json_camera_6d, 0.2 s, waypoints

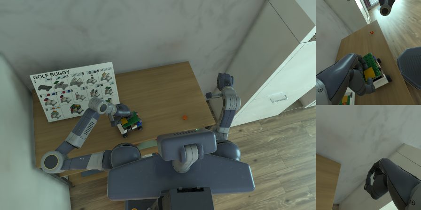R 337 -130 1269, -1 -3 100, 7 -100 -3, 0, tips 17 40 106, 19 51 107, 7 44 67, -10 42 60, -22 40 55. L -185 88 1244, -8 57 82, -85 39 -36, 17, tips 17 -24 107, 18 -67 108, 6 -44 64, -10 -42 58, -22 -41 52. Base. Camera 1268, 9 -47 -88
{"right": {"position": [0.337, -0.130, 1.269], "rotation": [-0.997, -0.074, -0.007, 0.074, -0.997, -0.029], "gripper": 0.000, "thumb": [0.017, 0.040, 0.106], "index": [0.019, 0.051, 0.107], "middle": [0.007, 0.044, 0.067], "ring": [-0.010, 0.042, 0.060], "little": [-0.022, 0.040, 0.055]}, "left": {"position": [-0.185, 0.088, 1.244], "rotation": [0.523, 0.720, -0.456, -0.849, 0.390, -0.357], "gripper": 0.017, "thumb": [0.017, -0.024, 0.107], "index": [0.018, -0.067, 0.108], "middle": [0.006, -0.044, 0.064], "ring": [-0.010, -0.042, 0.058], "little": [-0.022, -0.041, 0.052]}, "base": [0.000, 0.000, 0.000]}

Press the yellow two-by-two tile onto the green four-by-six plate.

{"right": {"position": [0.337, -0.130, 1.269], "rotation": [-0.997, -0.075, -0.009, 0.075, -0.997, -0.029], "gripper": 0.000, "thumb": [0.018, 0.041, 0.105], "index": [0.020, 0.049, 0.106], "middle": [0.007, 0.044, 0.067], "ring": [-0.010, 0.042, 0.060], "little": [-0.021, 0.040, 0.054]}, "left": {"position": [-0.185, 0.087, 1.243], "rotation": [0.522, 0.721, -0.456, -0.849, 0.390, -0.357], "gripper": 0.019, "thumb": [0.017, -0.023, 0.107], "index": [0.018, -0.069, 0.108], "middle": [0.006, -0.044, 0.064], "ring": [-0.011, -0.042, 0.058], "little": [-0.021, -0.041, 0.053]}, "base": [0.000, 0.000, 0.000]}
